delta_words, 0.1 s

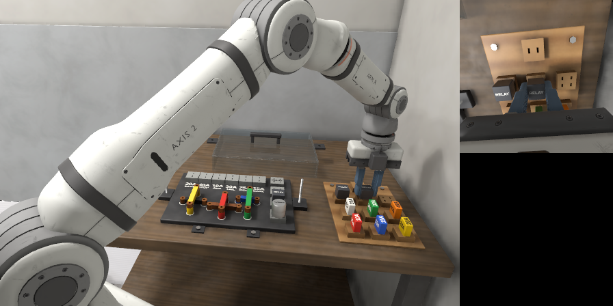R 336 419 677, 0 100 -1, 99 0 -11, 27. Base. Camera 458, 0 43 90, 100 -1 0

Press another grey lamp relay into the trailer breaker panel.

R left 2 up 27 tipaway 1 close 26 B500500500
